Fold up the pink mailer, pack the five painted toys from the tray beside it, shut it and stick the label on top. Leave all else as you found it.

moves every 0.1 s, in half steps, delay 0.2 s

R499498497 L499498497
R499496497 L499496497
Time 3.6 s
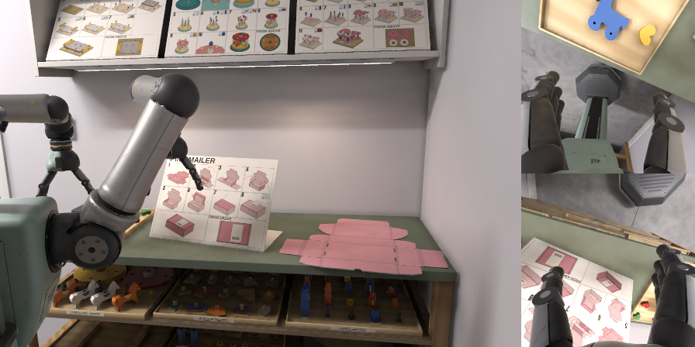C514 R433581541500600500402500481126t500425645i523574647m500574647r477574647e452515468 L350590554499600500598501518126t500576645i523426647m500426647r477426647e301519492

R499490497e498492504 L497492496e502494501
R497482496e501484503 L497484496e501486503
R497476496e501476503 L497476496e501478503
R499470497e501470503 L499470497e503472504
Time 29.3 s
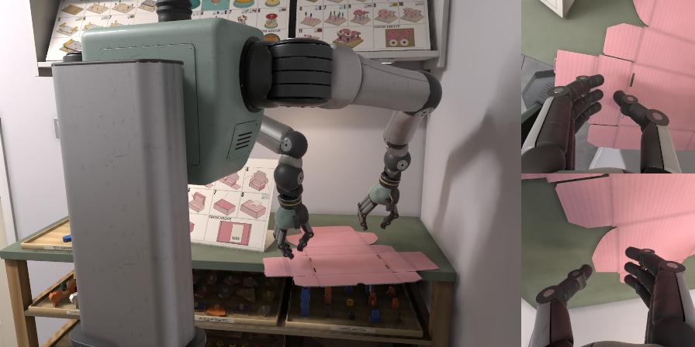C514 R588621570474592529403474495052t500465645i523535647m500535647r477535647e581518484 L522622522512596526595481524013t500517645i523485647m500485647r477484646e460522543

R501510518503498525500e419572557 L529498424486466474500
R497520523503498511500i500501500 L530504420485464473500
R490516515 L523524435489476480500e502556476
L513542465
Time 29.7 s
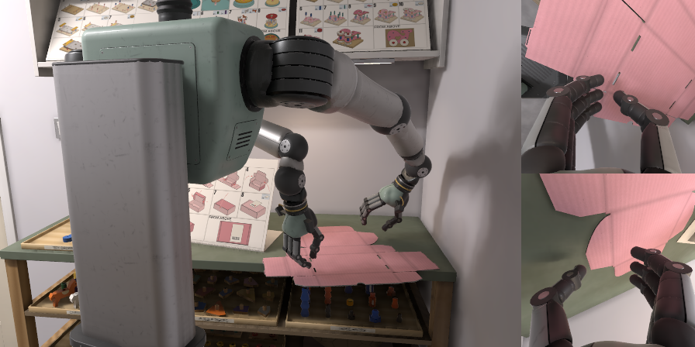C514 R589623575455584530411454493063t500459645i523540647m500540647r477540647e566532495 L529622505525595520580468550013t500517645i523485647m500485647r477485646e462529540

L506542483
R496498493 L500534492
L497532497
L496528499
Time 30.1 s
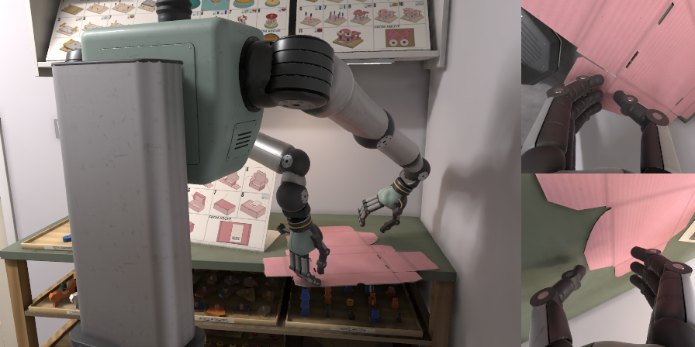C514 R588624576454584530411454493064t500458645i523540647m500540647r477540647e563535495 L532632500528594519577466554013t500517645i523486646m500485647r477485646e463537535

L496518499
Li500499500
hold
hold
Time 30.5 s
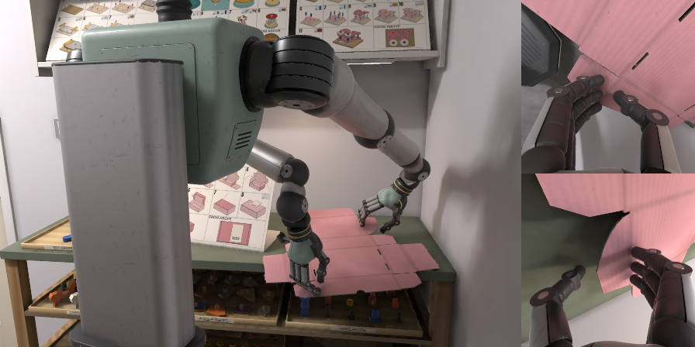C514 R588624576455584530411454493064t500458645i523540647m500540647r477540647e563535495 L532635500528594519577466554013t500517645i523486646m500485647r477485646e462539534

Li500498501
R492496494500498500500
R477498494500492500500
R459502493501486501500e506490500
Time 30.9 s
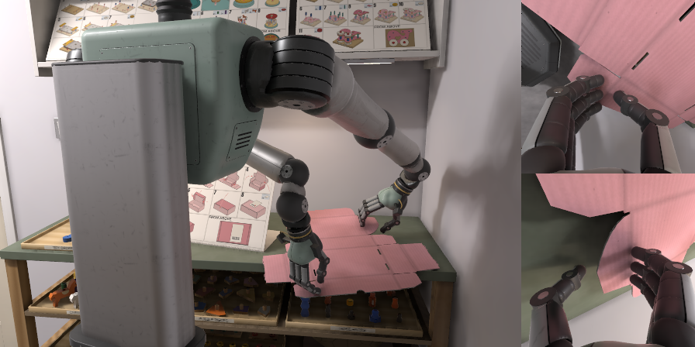C514 R588624576454584530411454493064t500458645i523540647m500540647r477540647e563536495 L532635500528594519577466554013t500517645i523485646m500485647r477485646e462539534

R451504492503484503500e506490500
R455504494501484501500e497500503
R466502494500488503500e493506504 Le482530498
Re493508501 L499498499e463562494
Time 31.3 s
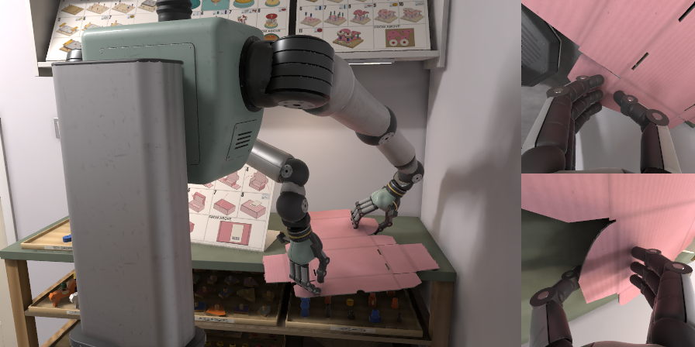C514 R580626575450583525413453482064t500458645i523540647m500540647r477540647e564533496 L532635500528594519577466554013t500517645i523485647m500485647r477485646e462539534

Le456574487
Le458572480
L497500497e459570473
Le461568469
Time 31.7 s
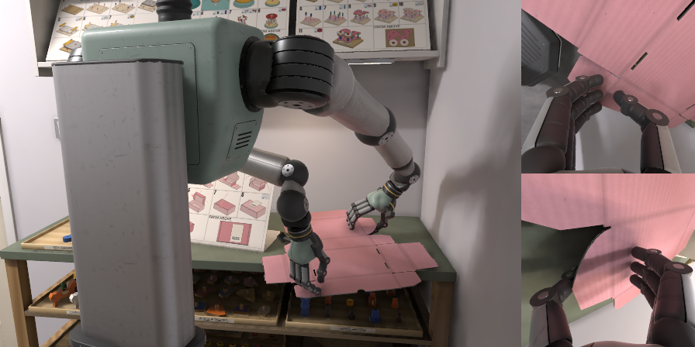C514 R578626575448582524414452480064t500458645i523540647m500540647r477540647e564534496 L532635500528594519577466554013t500517645i523485647m500485647r477485646e454553532

Le461564463
Le462560459
Le465554456
Le466550454
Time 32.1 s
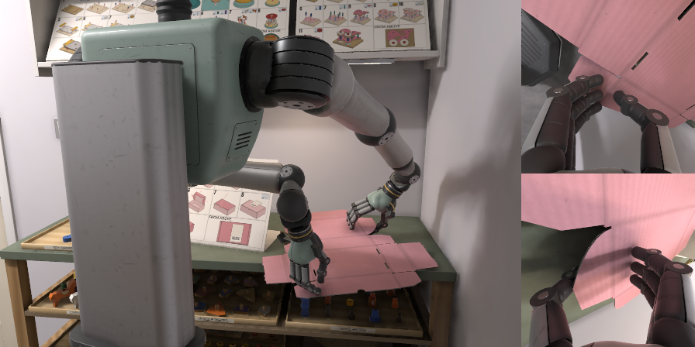C514 R578626575448582524414452480064t500458645i523540647m500540647r477540647e564534496 L532635500528594519577467554013t500517645i523485647m500485647r477485646e446567523

Le466544454
Li500499500e469538457
Le469532460
L499498499e471528467
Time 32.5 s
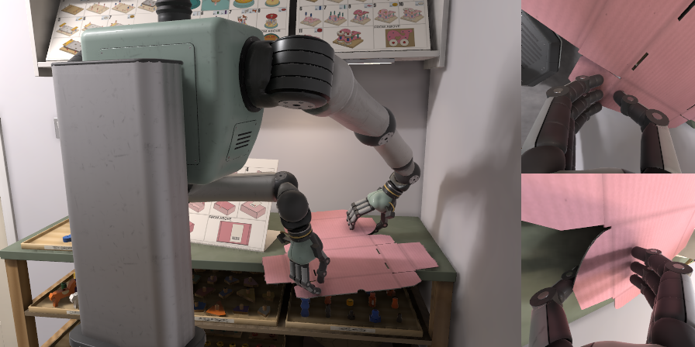C514 R578626575448582524414452480064t500458645i523540647m500540647r477540647e564534496 L532635500528594519577467554013t500517645i523485647m500485647r477485646e439578512

Le472522471
Le475520477
Le476516481
L499486499
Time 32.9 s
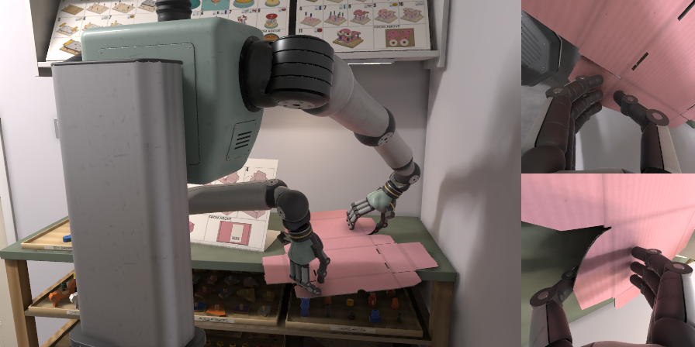C514 R578626575448582524414452480064t500458645i523540647m500540647r477540647e564534496 L532635500527594519577467554013t500517645i523485646m500485647r477485646e433583504

L499464501e495510474
L507452510504496496500i500501500e502506482
L517454523509488492500
L531464537514478489500
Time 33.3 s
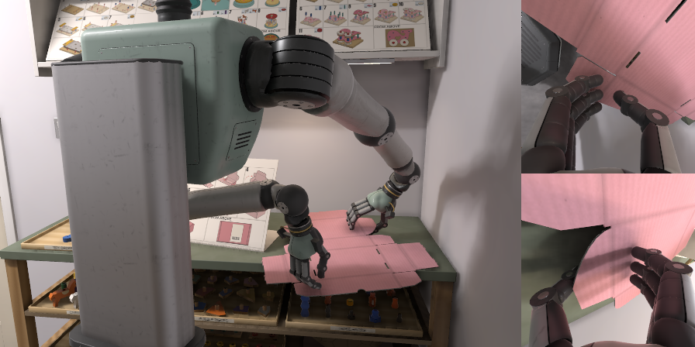C514 R578626575448582524414452480064t500458645i523540647m500540647r477540647e564534496 L533628502529593521575464555013t500517645i523485647m500485647r477485646e431586499

L543478553519468485500
L552488564521462479500
L553490568523460478500
L548494563520466480500
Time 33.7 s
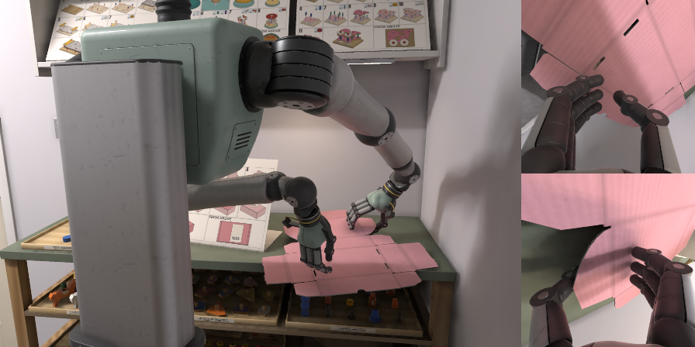C514 R578626575448582524414452480064t500458645i523540647m500540647r477540647e564534496 L542624512532586539558450564013t500517645i523485647m500485647r477485646e438577514

L541504556516474485500
L531512546510484490500
L520520531504494496500
L508524520
